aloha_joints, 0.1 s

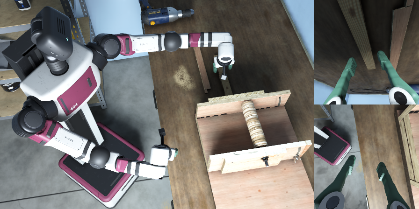R joints 50 -9 56 -152 102 -86, 462 86 73, -18 43 -88, 93 38 0, 58. L joints 38 59 36 -152 90 103, 424 601 63, -13 29 -95, -70 -71 -12, 57. Torso joints 716. Camera 814 -344 1407, -34 38 -86, 80 60 -5
[0.656, 1.028, 0.635, -2.654, 1.568, 1.797, 0.57, 0.879, -0.160, 0.970, -2.645, 1.789, -1.500, 0.58, 0.716]

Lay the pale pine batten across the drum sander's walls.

[0.631, 1.022, 0.634, -2.640, 1.529, 1.779, 0.57, 0.879, -0.160, 0.969, -2.646, 1.788, -1.500, 0.58, 0.716]
